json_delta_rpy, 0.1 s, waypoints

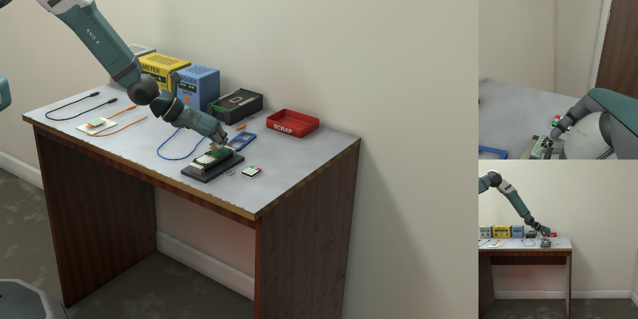R 630 413 872, 8 62 -78, 99 -12 0, 8, tips 15 30 124, 16 62 126, 7 44 66. Base. Camera 1384 -727 1538, -46 76 -47, 85 52 0

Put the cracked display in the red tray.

{"arm": {"position": {"x": 0.0, "y": 0.2, "z": 9.8}, "rotation": {"roll": 0.0, "pitch": 0.0, "yaw": -0.3}, "grip": 0.00, "thumb": {"thumb_x": 0.3, "thumb_y": 4.2, "thumb_z": -1.1}, "index": {"index_x": 0.4, "index_y": -5.8, "index_z": -1.9}, "middle": {"middle_x": 0.0, "middle_y": 0.2, "middle_z": 0.4}}}
